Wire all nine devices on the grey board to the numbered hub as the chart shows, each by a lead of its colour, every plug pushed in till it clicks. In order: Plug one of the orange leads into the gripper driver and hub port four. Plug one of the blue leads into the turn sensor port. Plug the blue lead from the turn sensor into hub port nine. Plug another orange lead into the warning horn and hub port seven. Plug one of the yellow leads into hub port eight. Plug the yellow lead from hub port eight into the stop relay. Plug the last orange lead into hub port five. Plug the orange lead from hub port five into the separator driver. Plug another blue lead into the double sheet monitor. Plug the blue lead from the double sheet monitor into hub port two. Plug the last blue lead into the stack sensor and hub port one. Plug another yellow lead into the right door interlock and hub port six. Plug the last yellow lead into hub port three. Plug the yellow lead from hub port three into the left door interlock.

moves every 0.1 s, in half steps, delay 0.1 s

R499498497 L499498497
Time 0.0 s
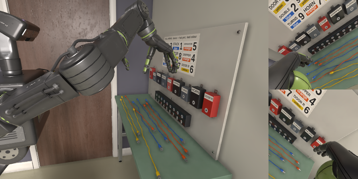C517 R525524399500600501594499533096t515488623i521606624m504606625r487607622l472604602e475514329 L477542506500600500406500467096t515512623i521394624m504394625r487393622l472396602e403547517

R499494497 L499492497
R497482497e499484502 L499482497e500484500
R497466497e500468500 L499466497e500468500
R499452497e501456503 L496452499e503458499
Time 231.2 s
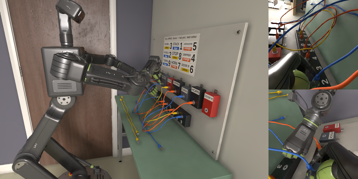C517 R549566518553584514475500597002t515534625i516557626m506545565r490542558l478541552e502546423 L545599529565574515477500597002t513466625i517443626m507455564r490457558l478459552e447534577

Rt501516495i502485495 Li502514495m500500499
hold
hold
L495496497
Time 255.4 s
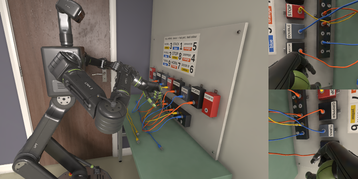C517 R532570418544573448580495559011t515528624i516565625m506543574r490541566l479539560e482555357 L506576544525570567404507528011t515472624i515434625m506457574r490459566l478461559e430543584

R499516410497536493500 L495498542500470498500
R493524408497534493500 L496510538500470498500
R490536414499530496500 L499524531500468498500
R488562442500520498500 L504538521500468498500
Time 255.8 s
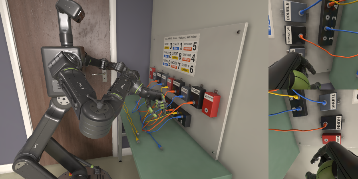C517 R531575398531571437593492537011t515528624i516565625m506543574r490541566l479539560e474553348 L505577553509570571400508505011t515472624i515434625m506457574r490459566l478461559e431545583

R490588471 L505552513501470496500
R492602490498502500500e482524498 L506570511500480498500e514530483
R495604503 L506582511e503528486
R504596521 L506588511e494530490
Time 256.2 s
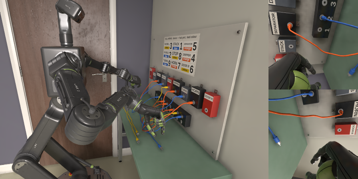C517 R530594392527571435595491531011t515528624i516565625m506543574r490541566l479539560e466555344 L506590556497570571401509487011t515472624i515434625m506457574r490459566l478461559e436551579

R512586537 L506588510500500498500e494532489
R520566558 L504580509
R526540569 L504568509
R523524562 L503552507
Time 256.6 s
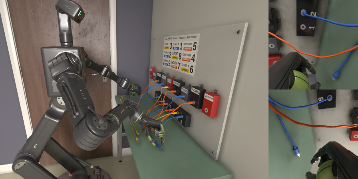C517 R533611401527571435595491531011t515528624i516565625m506543574r490541566l479539560e468566352 L508608558497570572401510487011t515472624i515434625m506457574r490459566l478461559e435557576

R515514544 L501534504
R505504522 L498516502
L498504500
hold
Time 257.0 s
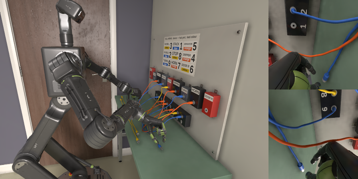C517 R536614409527571435595491531011t515528624i516565625m506543574r490541566l479539560e472573362 L508615559498570571401510487011t515472624i515434625m506457574r490459566l478461559e434561575

hold
hold
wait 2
R498498500 L498498502
hold
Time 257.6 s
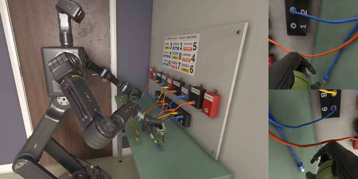C517 R536614409528571435595491531011t515528624i516565625m506543574r490541566l479539560e472572362 L508615559498570571401510487011t515472624i515434625m506457574r490459566l478461559e434561575

hold
hold
R498508502506500501500 L498506500494502501500
R496518501512498503500 L498516502488502499500
R496524501512496501500 L496526501486502497500
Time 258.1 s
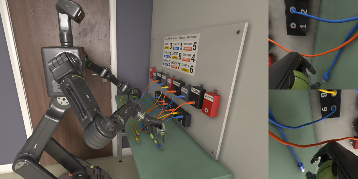C517 R536615409527572436595491531011t515528624i516565625m506543574r490541566l479539560e472573361 L508616559498571570401509487011t515472624i515434625m506457574r490459566l478461559e434561575

R498526502508498500500 L496528501488502497500
R498524502504498501500 L498522500
R498514502 L500514500
R498506500 L500508498
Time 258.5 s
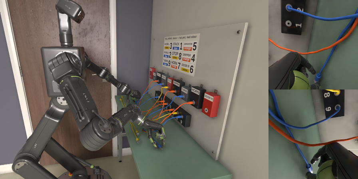C517 R536621410528576441594490532011t515528624i516565625m506543574r490541566l479539560e470573360 L508622559499576565401509488011t515472624i515434625m506457574r490459566l478461559e431562576

L498504500
hold
Rt503504500i500496500 Lt502496500i500504500
hold
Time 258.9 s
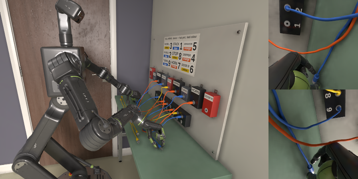C517 R536621410528576442594490532010t513529624i516565625m506543574r490541566l479539560e470574360 L508623559499576565401509488011t513471624i515435625m506457574r490459566l478461559e431562575

Rt502504500i500496500 Li500504500
Rt502504500i500496500 Lt502496500i500504500
Rt502504500i500496500 Li500504500
Rt503504500i500496500 Lt502496500i500505500
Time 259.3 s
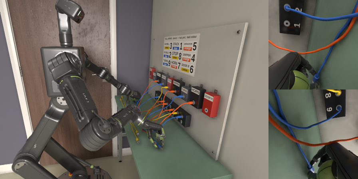C517 R536621410528576441594490532005t512532624i516560625m506543574r490541566l479539560e470574360 L508623559499576565401509488005t513468624i516440625m506457574r490459566l478461559e431562575

Rt503505500i501495500 Lt503496500i501505500
Rt503503499i500497499l500500499 Lt502498500i500500499
Rt503508498i501493497m500500498r500500498l500500498 Lt503494499i501506498
Rt504513496i502489495m500500497r500500497l500500497 Lt503489497i502511496m500500497r500500498l501499498
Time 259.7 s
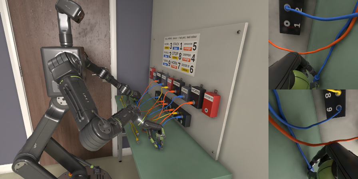C517 R536621410528576441594490532003t512532624i516558626m506543574r490541566l479539560e470574360 L508623559499576565401509488003t513468624i516442625m506457574r490459566l478461559e431562575

Rt504514496i502489496m500500497l501500497 Lt504485496i503515496r500500497
Rm500500497r500500497 Lm500500497l501500497
Rm500500497r500500497l501501498 L498500500m500500497r500500497l501500498
Rm500500497l500500498 Li501514495m500500497r500500497l500500498
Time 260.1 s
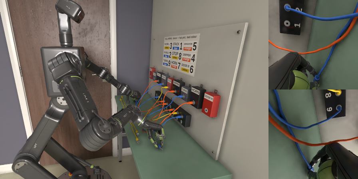C517 R536621410528576441594490532002t512533624i516557625m506544570r491540562l479539556e470574360 L508623559499576565401510488001t513466624i517444626m506457571r490459563l479460557e431562576

Rm500500497r499500497l500500498 Lt503485496m500500497l500500498
Lm500500497r500499497l500500498
R498498500m500500497r500501497l500501498 L498496500
R498494500 L498492500m500500497r500499497l500499498
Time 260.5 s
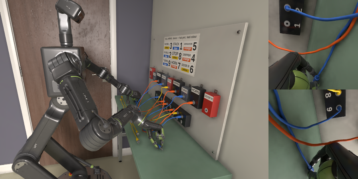C517 R536621410528576441594490532002t512533624i516556625m506544567r490540559l479540554e470574360 L508623559499576565401510488001t512466625i516444626m506456567r490459559l479460554e431562575

R498486502m500500497r500501498l500501498 L498486500t503487496i502513495m500500497l500499498e503488505
R494478501t503509498i501493498l500501498 L495478495t503491497i502509497r500499498
R480468500t502506499i500497499m500501498r499501499l500501499 L480468489t503492498i501508498m500499499l500499499
R461456500i500496499m500501500r500501500 L463460484m500499501r500499500l501500500
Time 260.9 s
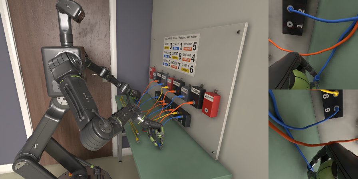C517 R535618410528576442594490532002t513533624i516557625m507544564r490541557l478541551e470573360 L508620558499576565401509488002t513467625i516444626m506456564r490458557l478459552e431560576

R441444499m500500501r500501501l500500501e496484481 L442452477r500500501l501500501
R426436500500502500500i501494498m500500502e496484481 L427446470t502490498i502510497
R422432510t501507498i501492498m500500501 L417446466t502489497i502511496
R430436521t501509497i502491497r500500499 L419450466t502487496i502512495m500500499r500499499l500499499
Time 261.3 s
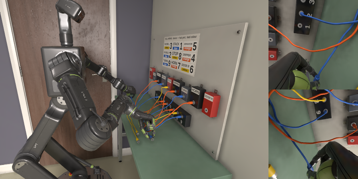C517 R522606411528576442594489532002t514534625i516558625m507544565r490542558l478541552e469570356 L495609553500577564401510488002t514467625i516443626m506455565r490458558l479459552e427558580

R456450533t501510497i502490497m500500499l501500499 L446456474t502486496i502513495
R483462541t501511496i502489496m500500498r500501499 L482458482t502485495i502514495m500500498r500499498
R496468546500500500500t501510497i501491497e516538559 L499460485t502484495i502515495
R498466549500498500500t500505498i500495498e466586583 L501460484t502490497i502510497l500500499e523490499
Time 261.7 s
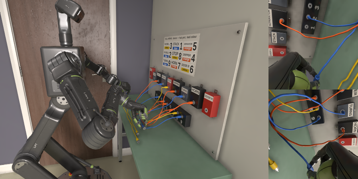C517 R514596418528576442594490532002t514534624i516557625m507545564r490543557l479541551e472573362 L486600548500577564401510488002t514466625i516443626m506455564r490457556l478458551e424557581

R493456560500496500500m500500501r500500501l500500501e434616623 L514440485t501492498i501508497m500500501r500500501l500501500
R491446570498492500500t501507498i501494498e438600652 L529418488500502500500r500501501l500501501
R493440580496482499500t501509498i501493498e464562648 L540422496500512500500m500500502r500501502
R495440587496472499500t501510497i501491497r499500499l500500499e490528623 L542438505502522500500l501500501
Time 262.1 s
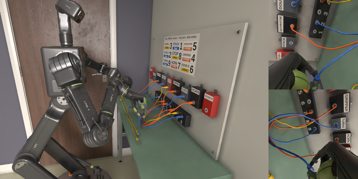C517 R513587432530577443593490537002t513533624i516558625m507545564r490543557l478541552e462592386 L490586545501577564401510490003t514467625i516443626m506455564r490458557l478459552e431553580

R494446591497466497500t501508498i501492498m500500499e515502589 L536458512504530501500l501500501
R494454591497464497500t501505499i501495499 L530472515504534501500t502489497i502510497
R492466592497462497500i501495498m500500501r500500501l501500501 L522476519504538501500t502488497i502511497m500500499r499500499
R491476596496462499500 L516478520504538501500t502487496i502513496r499499498l500499499
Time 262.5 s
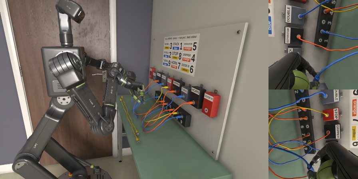C517 R513576452545574450580491559002t513534624i516558626m507544563r490543557l478541551e464594407 L499578548514575565401508512002t514467625i516443626m506455565r490458558l479459553e428546584

R491482598498462500500t501507498i501494498e523480546 L510478521502536500500t502486496i502514495m500500498
R491482598498462500500e526478540 L504478519502536500500t502485495i502515494l500499499
R491482598498462498500t501508498i501493498e524478542 L499476516502538500500l500500499
R491484598498462500500t501509497i501491497m500500499r500500499e535468536 L495478511502538500500t503484495
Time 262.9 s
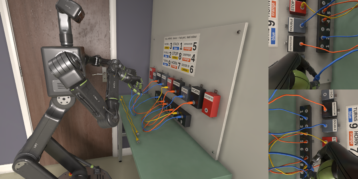C517 R512572475558573462561493579002t513534624i516558625m507544565r490543558l479541552e469590418 L502574553531574560408507539002t514466625i516444626m506455563r489457556l478458551e415538589

R491484598498462500500t502510497i501490497l500500499e554452524 L495478511502536500500
R493484597500462500500t502511497i501489496e566440518 L499478512504536501500
R493486597500462500500t502512497i502488496m500501499r500500499e566432518 L507480514504536501500
R493486597498462500500t502512496e563424520 L513482517502536500500
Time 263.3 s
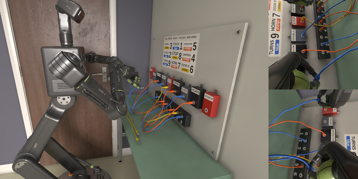C517 R511569497566571478537495593002t512534624i516557625m507544564r490543557l478541552e480581425 L502570556546572552422505562002t514466625i516444626m506455563r489457556l478458551e402531592

R499490596498462500500e557420519 L516482520502538500500
R509502592500462502500r500501499e551422511 L518484518504538501500
R532528570500462502500e544440485 L521484517504536501500
R557554539498462502500e529472461 L523484515502536500500
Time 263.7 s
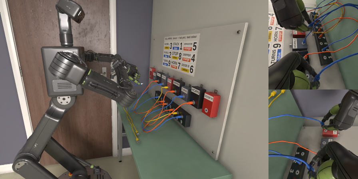C517 R512569519571570495510497599002t512534624i516557625m507545563r490543556l478541551e492564429 L507566560558572539441503581002t514466625i516444626m506455563r489457556l478458551e397528592

R572570518498462502500 L526488512502538500500
R573574512500464502500 L527492508504538499500
R571576520502472500500 L536498506504536499500
R564572535502480500500 L550504505504532501500
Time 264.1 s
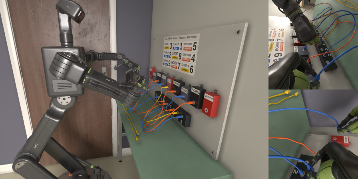C517 R527583525570571511484500599002t512534624i516557625m507545563r490543556l478541551e496561422 L513565562566571524465501594002t514466625i516444626m506455563r489457556l478458551e401528592

R550562554 L566512498502522500500t502488497i502511497
R534550567502496500500e489478571 L577518494t501492498i501507498
R520536560e491466568 L567516494m500500501r500500501l501500501
R513520542t504513497e494466554 L548508494t502490497i502510497
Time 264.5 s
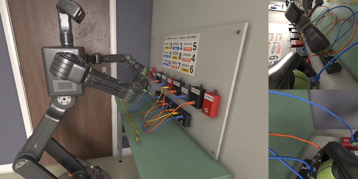C517 R537596538569571516477500597002t512534624i516557625m507545563r490543556l478541551e494559431 L528568563568571516477500597002t514466625i516443626m506455563r489457556l478458551e416533590

R506508520e495480534 L524502493t502491497i502509497
R501502504t504511497i502490496m500500499 Li501508497m500500501r500501501l500501501
Rt503508498i501493498 L498496498t502492498
Rt503506498i501494498m500499501r500499501 Lm500501501
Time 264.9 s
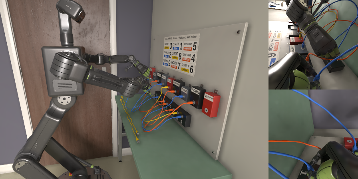C517 R538598542569571516477500597002t513534624i516557625m507545563r490543556l478541551e493554438 L533569562568571516477500597002t514466625i516443626m506455564r490458558l478459552e423534588

Rm500499502l500500501
Rm500499503r500499502
Rl501499501
R504498501499504504500 L506494499498502508500
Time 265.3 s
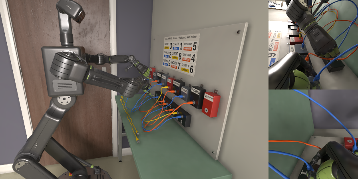C517 R538598542569571516477499597002t514533624i516557625m507544565r490542558l478541552e493555438 L533570562568571516477500597002t515467625i516443626m507456565r490458558l478459553e423534588

R514498503499506506500e498480526 L516490501496504518500
R520498504499506506500e498474528 L522490503496506520500e555488483
R520498502499506506500e496478528 L522492503496506518500
R514496503e493484523 L516490501497502512500
